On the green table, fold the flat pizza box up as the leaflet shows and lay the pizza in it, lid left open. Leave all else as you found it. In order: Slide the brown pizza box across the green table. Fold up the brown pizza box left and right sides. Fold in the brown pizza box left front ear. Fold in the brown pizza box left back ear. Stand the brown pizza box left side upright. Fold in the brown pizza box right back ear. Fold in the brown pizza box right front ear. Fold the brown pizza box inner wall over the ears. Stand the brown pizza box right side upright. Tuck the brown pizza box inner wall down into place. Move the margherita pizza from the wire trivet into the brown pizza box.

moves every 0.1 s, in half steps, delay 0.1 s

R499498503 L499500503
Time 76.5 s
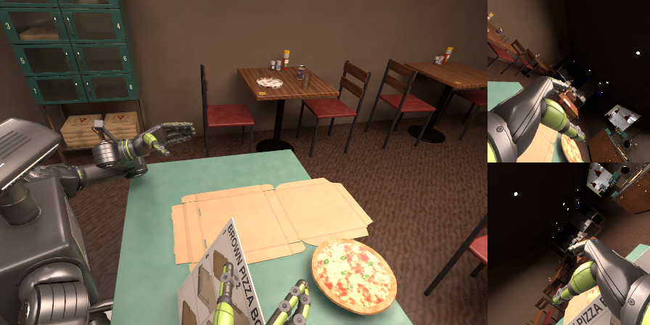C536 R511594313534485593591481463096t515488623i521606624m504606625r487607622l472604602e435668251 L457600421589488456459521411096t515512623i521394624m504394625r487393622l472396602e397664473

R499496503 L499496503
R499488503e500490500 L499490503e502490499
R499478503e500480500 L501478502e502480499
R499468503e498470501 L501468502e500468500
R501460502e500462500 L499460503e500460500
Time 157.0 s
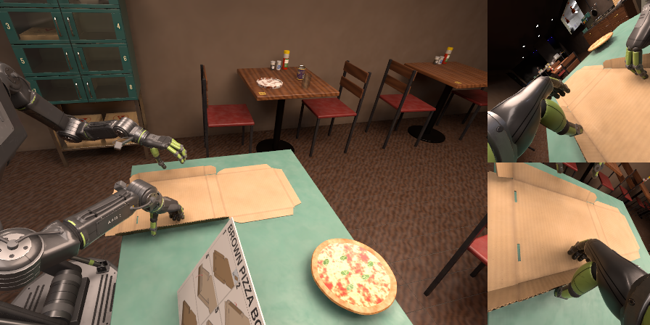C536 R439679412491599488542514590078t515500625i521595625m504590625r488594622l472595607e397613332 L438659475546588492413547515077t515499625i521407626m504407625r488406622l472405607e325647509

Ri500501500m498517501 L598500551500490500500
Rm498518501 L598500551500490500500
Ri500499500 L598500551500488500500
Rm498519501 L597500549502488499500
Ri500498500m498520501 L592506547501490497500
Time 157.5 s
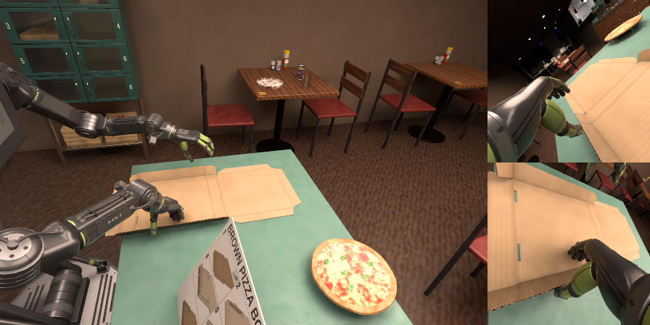C536 R439679412491599488542514590078t515500625i521596625m504590625r488594622l472595607e397613332 L464659489546589496412546507078t515500624i521407626m504407625r488406622l472405607e345639507

L575526537501492497500
Ri500498500m498522501 L552550526500494500500
Ri500498500m498522500 L526568511
L513568500
Rm498523500 L513538481
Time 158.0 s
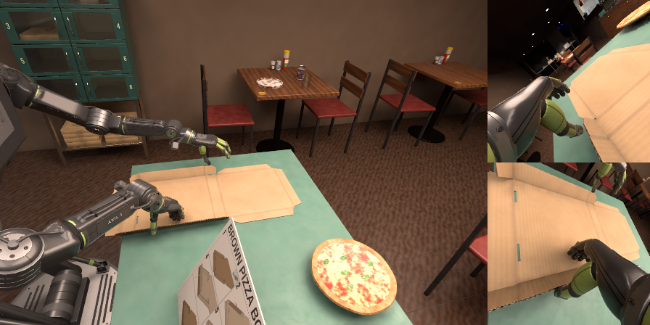C536 R439679412491599488542514590076t515500625i521593625m504590625r488594622l472595607e397613332 L479670496547589498412547502078t515500624i521407626m504407625r488406622l472405607e360631501

L521502473
Rm497524499 L518492478
hold
Rm497524499 L502500499t501499501
hold
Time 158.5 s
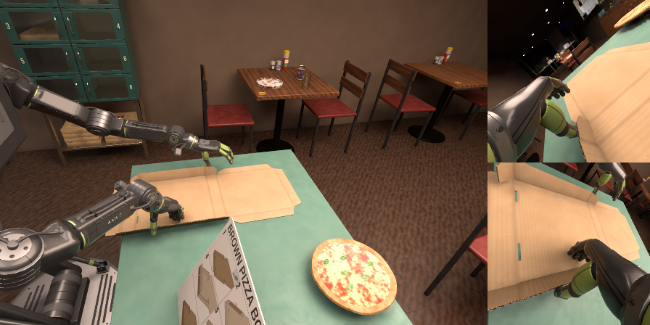C536 R439679412491599488542514590077t515500625i521593625m504591625r488594622l472595607e397613332 L482672491547588498412547503079t514501624i521407626m504407625r488406622l472405607e364629496

Rm498524499 L501500497t502498501
L502494480
L500488460t503498500
L491486452t503498500
L480488456
Rm498524499 L465494467t503501500
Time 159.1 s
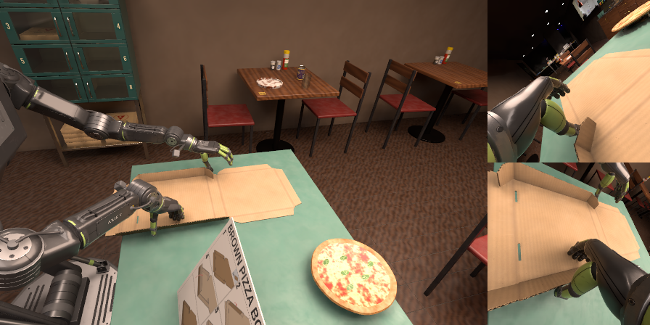C536 R439679412491599488542514590077t515500625i521593625m504591625r488594622l472595607e397613332 L481669485547588498412547503076t514498625i521407626m504407625r488406622l472405607e363633492

L458498480t503502500
L456504495t502503500
Rm498524499 L462506506
L470508511
L479506513500500500500t499502500
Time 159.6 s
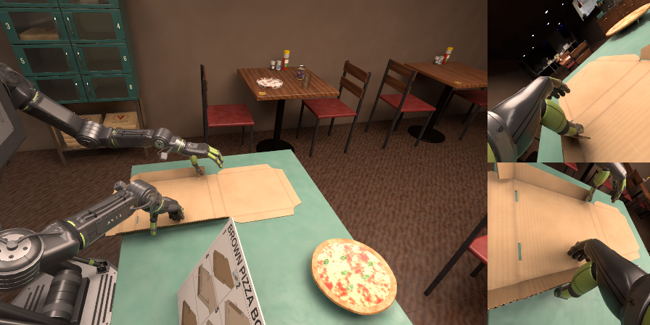C536 R438679412491599488542514590077t515500625i521593625m504592625r488594622l472595607e397613332 L471669480547588499412547502077t517499625i521407626m504407625r488406622l472405607e352642492

L495494506
L514478498t499502499
L533452492t498501499
Rm497524498 L535442491501502502500
L506458494502512508500t499499500
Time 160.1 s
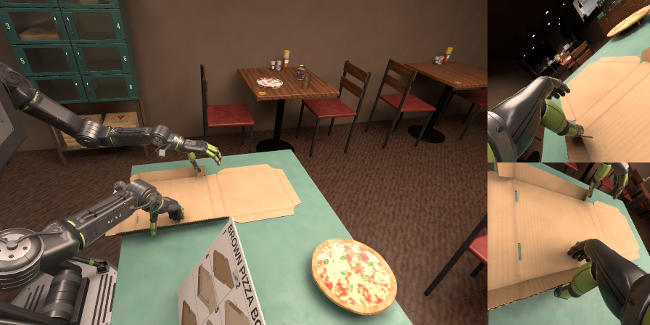C536 R438679412491599488542514590077t515500625i521593625m504592625r488594622l472595607e397613332 L471665480547588499412547502079t516501624i521407626m504407625r488406622l472405607e353641493

L468486498504522513500
Rm498520500 L446500502505528517500
Rm498518500 L442504501506530519500
Rm499517500 L442504501504532520500
Rm499516500 L441504500504532520500
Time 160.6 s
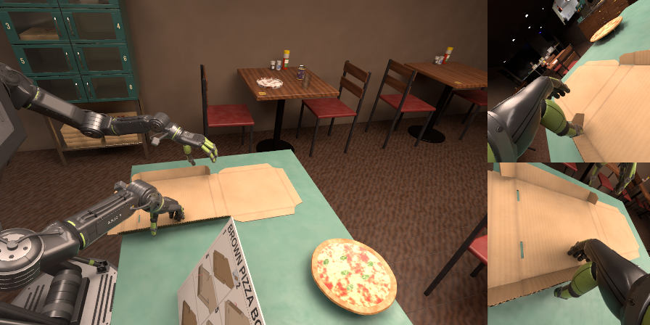C536 R439679412491599489542514590080t515500625i521593625m503597624r488594622l472595607e397613332 L463659479536593495409536521078t515500624i521407626m504407625r488406622l472405607e352636504

Rm499515501 L441502500504530520500
Rm499515501 L441502500506530519500
Rm500514501 L441502500506530519500
Rm500514501 L439504500504530520500
Rm500513502 L439508500504530520500
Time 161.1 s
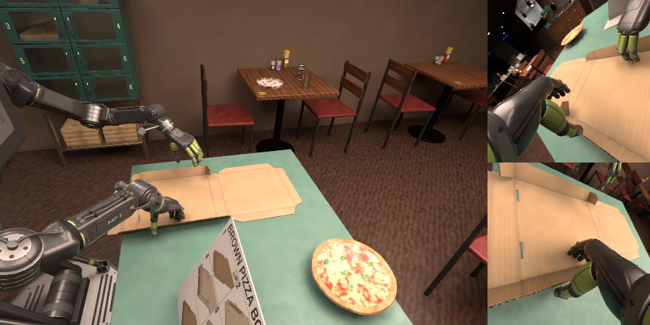C536 R439679412492599489542514590079t515500625i521593625m503596624r488594622l472595607e397613332 L447660478518598492414519548078t515500624i521407626m504407625r488406622l472405607e348632514

L439516500506528519500
Rm500513502 L448536500508520520500
Rm500513501 L460558498510514520500
L475568495512508519500
Rm500512501 L488564487514502517500
